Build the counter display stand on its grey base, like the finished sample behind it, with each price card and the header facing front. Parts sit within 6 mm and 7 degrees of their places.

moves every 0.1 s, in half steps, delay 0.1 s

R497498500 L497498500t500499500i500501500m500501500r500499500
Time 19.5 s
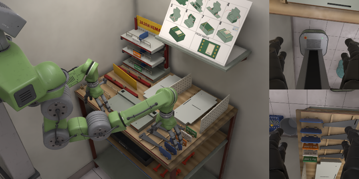C540 R524771480500600500427500568126t518426647i518574647m482574647r482426647e451724459 L436771539500600500573500432126t518574647i518426647m482426647r482574647e364729521

R499498502499492502500t500506500i500494500m500494500r500506500 L494500511500494500500t500494500i500506500m500506500r500494500
R499498504495480506500t500512500i500489500m500489500r500511500 L490502525500484500500t500488500i500512500m500512500r500488500
R504498508490468512500t500511500i500489500m500489500r500511500 L482504547500470500500t500489500i500512500m500512500r500488500
R505498512488462518500t500509499i500489499m500489499r500511499 L475506568500460500500t500491500i500511500m500511500r500489500
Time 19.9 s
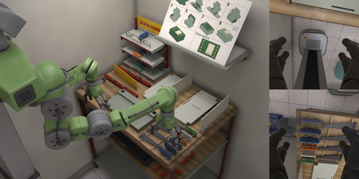C540 R524771481494600495417498555109t518438647i518562647m482562647r482438647e454721460 L434772546500600500583500444108t518562647i518438647m482438647r482562647e364730522

R507496514489456520500t500506500i500489500m500489500r500511500 L473508574500454500500t500494500i500511500m500511500r500489500
R507496514490454518500t500505500i500489500m500489500r500511500 L474508569501452498500t500495500i500511500m500511500r500489500
R508496512491450514500t500506500i500488500m500488500r500512500 L476506561503450500500t500495500i500511500m500511500r500489500
R508496512494450511500t500507500i500489500m500489500r500511500e523484522 L478504555502450501500t500493500i500511500m500511500r500489500
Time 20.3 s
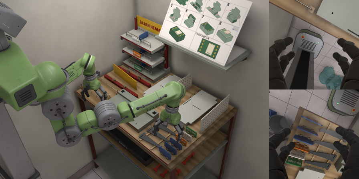C540 R526771484485598485405490529091t518444647i518551647m482551647r482449647e463714465 L430773559500600500596500471090t518556647i518450647m482450647r482550647e364732525

R510496510496450507500t500508500i500489500m500489500r500511500e519498518 L479504550500450500500t500492500i500511500m500511500r500489500e507504511
R510496510499450507500t500508500i500488500m500488500r500512500 L481504549500450500500t500491500i500512500m500512500r500488500
R511496512501448506500t500508500i500488500m500488500r500512500 L481504549500450500500t500491500i500512500m500512500r500488500
R511498512502448504500t500509500i500488500m500488500r500512500 L482504550502450501500t500491500i500512500m500512500r500488500
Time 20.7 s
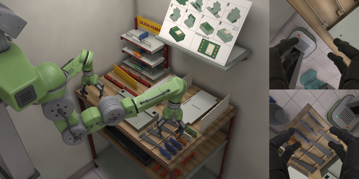C540 R529771486487597479401485493067t518454647i518537647m482537647r482463647e466712469 L426774569500600499600500507066t518546647i518463647m482463647r482537647e365733528

R514498514502448501500t500509500i500488500m500488500r500512500 L481504552503450500500t500492500i500512500m500512500r500488500
R516500518501450498500t500511500i500488500m500488500r500512500 L478504555501450498500t500490500i500513500m500513500r500487500
R517502527503450497500t500512500i500487500m500487500r500513500 L475506562500450500500t500488500i500513500m500513500r500487500
R519508536504452495500t500512500i500488500m500488500r500512500 L474508569500452500500t500488500i500512500m500512500r500488500
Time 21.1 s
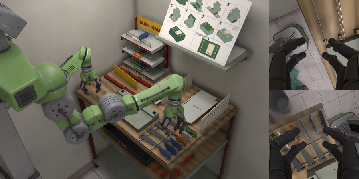C540 R533771491496597476413485454036t518469647i518521647m482521647r482479647e466711471 L422776583500600499589500546036t518531647i518479647m482479647r482521647e366735533

R532514549504458493500t500512500i500494500m500494500r500506500 L474514569502456501500t500487500i500506500m500506500r500494500
R548520558505468488500t500513500i500495500m500495500r500505500 L476524563503464500500t500487500i500505500m500505500r500495500
R564524560507478485500t500507499i500498499m500498499r500502499 L483536546501474498500t500496499i500503499m500503499r500497499
R575526554507488485500t500507497i500486495m500486495r500514495 L490542525501484498500t500493497i500514495m500514495r500486495
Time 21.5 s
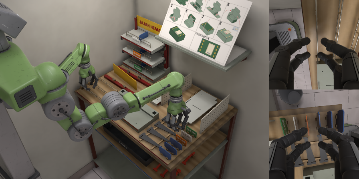C540 R545776502508598479424492436017t518482646i518515646m482515647r482485646e471713477 L418782595501600500575500566018t518520647i518486647m482486647r482514647e368738539

R575530544509492486500t500503500i500499500m500499500r500501500 L496532507502492501500t500496500i500501500m500501500r500499500
R569534533510496490500t500504499i500494498m500494498r500506498 L497514500t500494499i500506498m500506498r500494498
R550538521508496494500t500512496i500486493m500486493r500514493 Lt500488495i500514493m500514493r500486493
R530540511t500501501i500504501m500504501r500496501 Lt500499500i500496501m500496501r500504501
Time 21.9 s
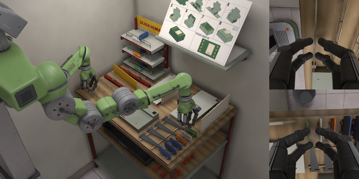C540 R558784509513598484426499433000t518490644i518504642m482506643r482494643e481712482 L418785595500600500574500567000t518510643i518497642m482494644r482506644e368740539

R512532505503498497500t500503499i500497499m500497499r500503499 Lt500502502i500492503
R503514500503500497500t500496502i500510504m500508503r500492503 Lm500492503r500508503
Rt500497501
Rt500497502
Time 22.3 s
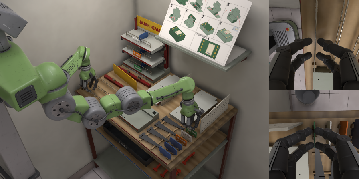C540 R559787510514598485426500432008t518487645i518511645m482511645r482489645e483713483 L418785595500600500574500567011t518514646i518487646m482487646r482514646e368740539

hold
hold
hold
R494496498
L496498499
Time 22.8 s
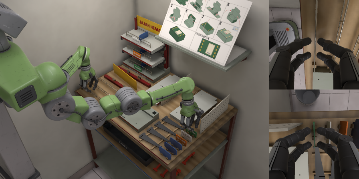C540 R559787509514598485426500433012t518486647i518514646m482514646r482486646e482714483 L418785595500600500574500567012t518514647i518486647m482486647r482514647e368740539

hold
hold
hold
R498512499
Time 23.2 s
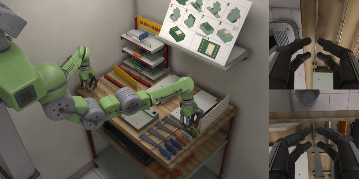C540 R559787509514598485426500433012t518486647i518514646m482514646r482486646e482714482 L417785595500600500574500567012t518514647i518486647m482486647r482514647e367740539

R498524499
R498530499
R498526499
R497518497
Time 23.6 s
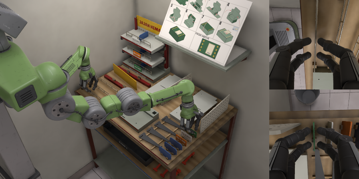C540 R559793509514598485426500433012t518486647i518514646m482514646r482486646e483715483 L418785595500600500574500567012t518514647i518486647m482486647r482514647e367740539

hold
hold
hold
hold
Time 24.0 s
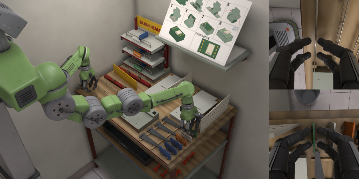C540 R559794509514598485426500433012t518486647i518514646m482514646r482486646e483716483 L417785595500600500574500567012t518514647i518486647m482486647r482514647e367740539

Rt500503500i500498500m500498500r500502500
Rt500505500i500496500m500496500r500504500
Rt500505500
Rt500505500i500496500m500496500r500504500
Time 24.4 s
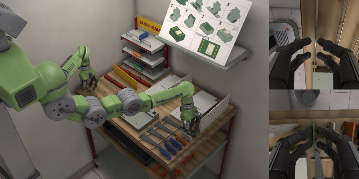C540 R559794509514598485426500433005t518490647i518511646m482511646r482489646e483716483 L417785595500600500574500567012t518514647i518486647m482486647r482514647e367740539

Rt500505500i500496500m500496500r500504500
Rt500505500i500496500m500496500r500504500
Rt500500499i500501500m500496500r500504500
Rt500502499i500498499m500499499r500501499
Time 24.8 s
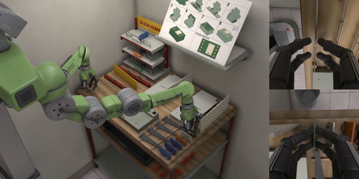C540 R559794509514598485426500433001t518493647i518510647m482508647r482492647e483715483 L417785595500600500574500567012t518514647i518486647m482486647r482514647e367740539

Rt500512494i500484492m500485493r500514493
Rt500521488i500470483m500472483r500527483
R496494499t500526483i500463475m500465475r500535476
R496480499t500525484i500464476m500466476r500534477
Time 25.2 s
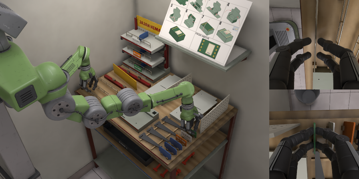C540 R559794509514598485426500433000t518495646i518508646m482507646r482494645e483716483 L418785595500600500574500567012t518514647i518486647m482486647r482514647e367740539

R496466499m500466477r500533478
R497472497
R497488497
hold
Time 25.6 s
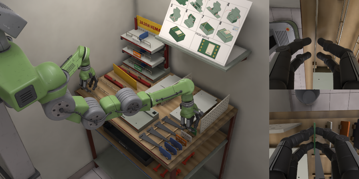C540 R559789509514598485426500433000t518495646i518508646m482506645r482494645e483715482 L417785595500600500574500567012t518514647i518486647m482486647r482514647e367740539

hold
R486472504
R470448509
R439442520
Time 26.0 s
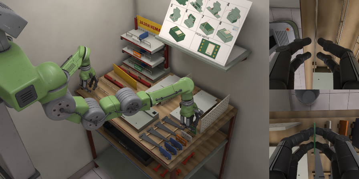C540 R557784510514598485426501433000t518495646i518508646m482506645r482494645e480715482 L418785595500600500574500567012t518514647i518486647m482486647r482514647e367740539

R412454531499500502500
R393468539
R388478542
R385486543497500503500
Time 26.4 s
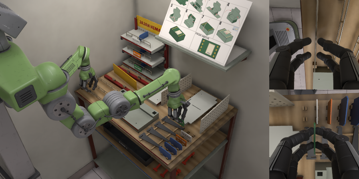C540 R537777517515598485426501432000t518495646i518508646m482506645r482494645e465719482 L417785595500600500574500567012t518514647i518486647m482486647r482514647e367740539

R388488542
R386492541497498503500
R386494541
R385494543497500503500
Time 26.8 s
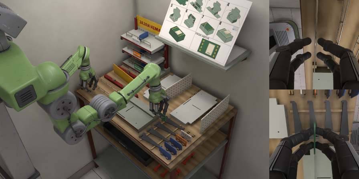C540 R512775527514598484427499432000t518495646i518508646m482506645r482494645e452722481 L417785595500600500574500567012t518514647i518486647m482486647r482514647e368740539

R385494543497500503500
R385496543
R386500541
R386504541497500503500
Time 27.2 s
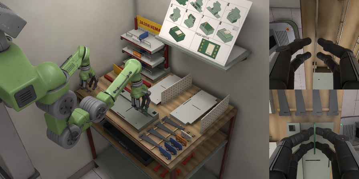C540 R492775535513598483427498432000t518495646i518508646m482506645r482494645e441723482 L417785595500600500574500567012t518514647i518486647m482486647r482514647e368740539

R389508541
R396518539
R405530533
R435542522
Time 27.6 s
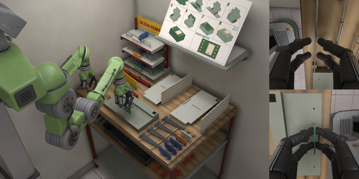C540 R470778543513597482427497432000t518495646i518508646m482506645r482494645e434725483 L417785595500600500574500567012t518514647i518486647m482486647r482514647e368740539

R466544510
R487530503
hold
R500500497500498500500
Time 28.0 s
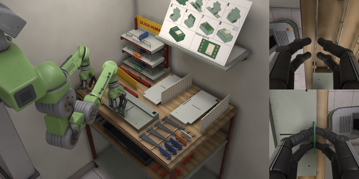C540 R466785545512598482427496431000t518495646i518508646m482506645r482494645e432729484 L417785595500600500574500567012t518514647i518486647m482486647r482514647e368740539

hold
hold
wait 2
R501500498
R503500497
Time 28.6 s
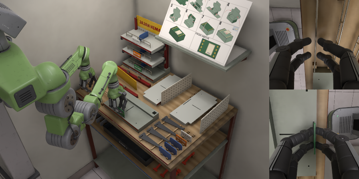C540 R466785545513597481428496431000t518495646i518508646m482506645r482494645e432729484 L417785595500600500574500567012t518514647i518486647m482486647r482514647e368740539

hold
R500498497
hold
hold
R498502499500500503500
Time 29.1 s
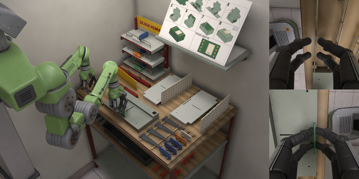C540 R466785545512597481428496431000t518495646i518508646m482506645r482494645e432729484 L417785595500600500574500567012t518514647i518486647m482486647r482514647e368740539

R498504499499500504500
hold
hold
hold
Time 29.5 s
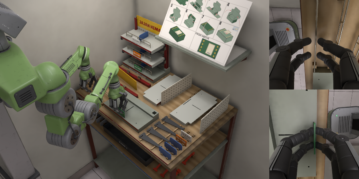C540 R466786545511598481428494431000t518495646i518508646m482506645r482494645e433729484 L417785595500600500574500567012t518514647i518486647m482486647r482514647e368740539

R497502497
R497506497500502500500
R498506496
R500502497
R501502498
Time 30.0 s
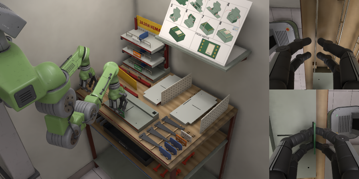C540 R466787545510598481427494432000t518495646i518508646m482506645r482494645e433729484 L417785595500600500574500567012t518514647i518486647m482486647r482514647e368740539

R502502501
R502502501
R503502500
R500502497
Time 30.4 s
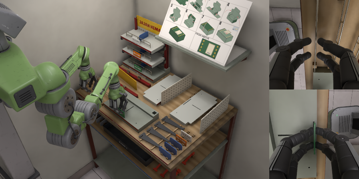C540 R466787545510598481427494432000t518495646i518508646m482506645r482494645e433729485 L417785595500600500574500567012t518514647i518486647m482486647r482514647e368740539

R498500496
R495498493
R495500493
hold
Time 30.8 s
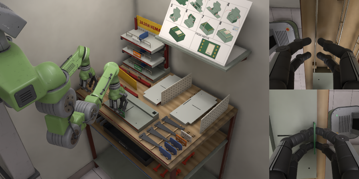C540 R466787545511598481427494432000t518495646i518508646m482506645r482494645e433730484 L417785595500600500574500567012t518514647i518486647m482486647r482514647e368740539

R498502499t500524486i500464475r500532479
R500502500
R501504498
R500508497
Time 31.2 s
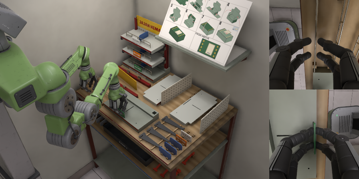C540 R466788545510598481427494432000t518495646i518507646m482506645r482494645e433730484 L417785595500600500574500567012t518514647i518486647m482486647r482514647e368740539

R500512497
R498508499
hold
hold
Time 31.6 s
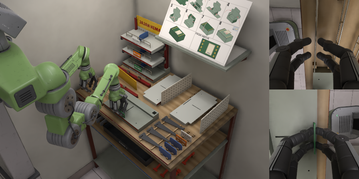C540 R466789545511598481427494432000t519495646i518507646m482506645r482494645e433731485 L417785595500600500574500567012t518514647i518486647m482486647r482514647e368740539

hold
Rt500513493i500480489m500481490r500518491 L500512500
R500500497t499500500i500499500m500499500r500501500 L502524501
Rt500499500i500501500m500501500r500499500 L502528501
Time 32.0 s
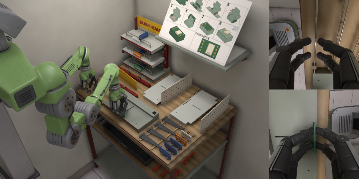C540 R466789545511598481427494432000t518494646i518509646m482508646r482493646e433731485 L417788596500600500574500567012t518514647i518486647m482486647r482514647e368741539

R500500497t500499500i500501500m500501500r500499500 L502524501
Rt500498499i500501499m500501499r500499499 L500514500
Rt500498500i500502500m500502500r500498500
Rt500493500i500505500m500505500r500494500
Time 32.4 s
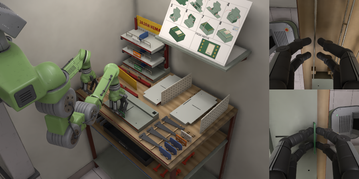C540 R466789545510598481427494432003t518492646i518510646m482509646r482491645e433731485 L418791596500600500574500567012t518514647i518486647m482486647r482514647e368743539

R500496497m500506501r500493501
R498478499i500503500m500504500r500496500
R500458497m500501500r500499500
R505444494r500500501
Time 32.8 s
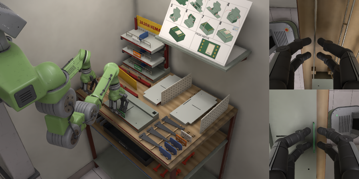C540 R466784545510598481427494432013t518486646i518515646m482514646r482486646e433729484 L418791596500600500574500567012t518514647i518486647m482486647r482514647e368743539

R516442484
R542454465502500501500
R570472443503500503500
R587490429505500504500
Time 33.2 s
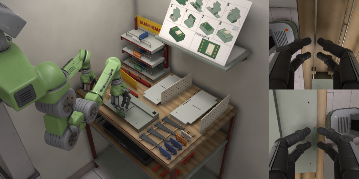C540 R476776537509598483427495431013t518486646i518515646m482514646r482486647e435724480 L417791596500600500574500567012t518514647i518486647m482486647r482514647e368743539

R595498422506502502500
R597502419507502504500
R596502421507502504500
R596504421509502502500
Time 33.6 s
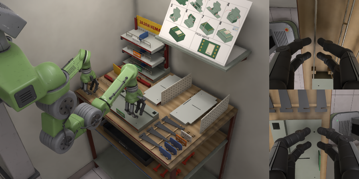C540 R496777521506599488427496432013t518486646i518515646m482514646r482486647e440726473 L418791596500600500574500567012t518514647i518486647m482486647r482514647e368743539

R598504422509502502500
R598502422510502503500
R595502422509500505500
R595504422507500504500
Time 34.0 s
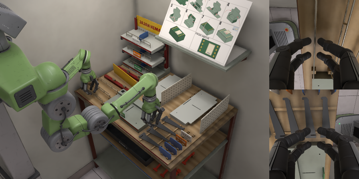C540 R514777507502600495426498433013t518486646i518515646m482514646r482486647e449726468 L418791596500600500574500567012t518514647i518486647m482486647r482514647e367743539

R595504422507500501500
R591512427506502499500e557486484
R580522434503502500500e555490486 Le502494501
R552536455503502500500
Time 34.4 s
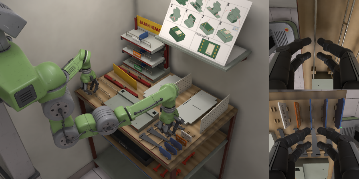C540 R533780492500600499426499433013t518486646i518515646m482514646r482486647e461724465 L418791596500600500574500567012t518514647i518486647m482486647r482514647e367742539

R526542478
R506528492 Le505508507
R498510499
hold
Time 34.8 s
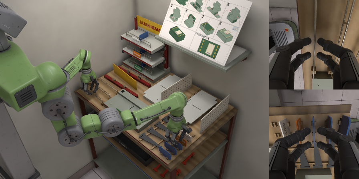C540 R537787489501600500425500434013t518486646i518515646m482514646r482486647e463726464 L418791596500600500574500567012t518514647i518486647m482486647r482514647e367743539

hold
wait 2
R497498500
hold
hold
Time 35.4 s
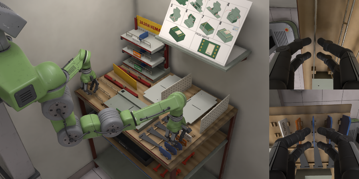C540 R537787489501600500425500433013t518486646i518515646m482514646r482486647e463726464 L418791596500600500574500567012t518514647i518486647m482486647r482514647e367743539

hold
R497498500 Lt500495500i500505500m500505500r500495500
hold
Lt500495500i500505500m500505500r500495500
Lt500495500i500505500m500505500r500495500
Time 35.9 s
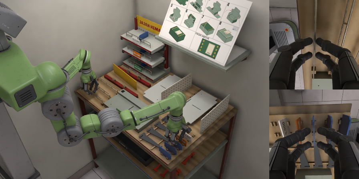C540 R537787490501600500425500433013t518486646i518515646m482514646r482486647e463726464 L418791596500600500574500567003t518509647i518490647m482490647r482510647e367743539

Lt500495500i500505500m500505500r500495500
Lt500498499i500503499m500503499r500497499
Lt500495497i500508496m500508496r500492496
Lt500491495i500514493m500514493r500487493
L497490500t500490494i500515492m500515492r500485492
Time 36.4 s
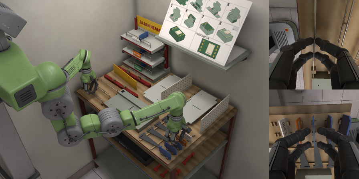C540 R537787490501600500425500433013t518486646i518515646m482514646r482486647e463726464 L418791596500600500574500567000t518508646i518493647m482493646r482508647e367743539

L497470500t500490495m500514493r500486493
L498466499
L498480499t500491496
hold
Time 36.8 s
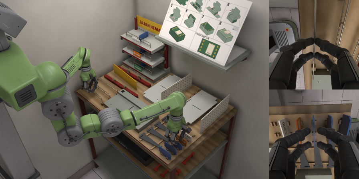C540 R537787490501600500425500433013t518486646i518515646m482514646r482486647e463726464 L418786596500600500574500567000t518507646i518493646m482493646r482507646e368741539

hold
R498486499 L505474494
R498478496500498500500 L514448483
R498490496 L536442462
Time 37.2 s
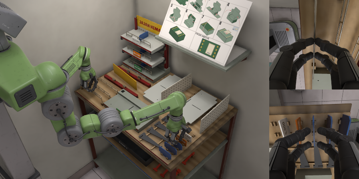C540 R537785490501600499425500433013t518486646i518515646m482514646r482486647e463725464 L419783595500600500574500567000t518508646i518493646m482493646r482507646e369738539

R497510497 L555452442
R498512499 L572466428
Re503504503 L579476423e535476485
R498500499 L580484421e540478486
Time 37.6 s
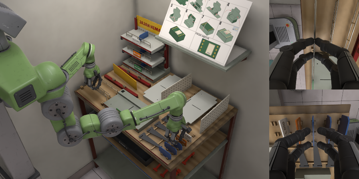C540 R537786489501600499426500433013t518486646i518515646m482514646r482486647e463726464 L433774581499600501574500567000t518508646i518493646m482493646r482507646e374734536

L579486423e543484489
L579492420e547492487
L580494421e548490485
Re502498501 L580498421e554494485
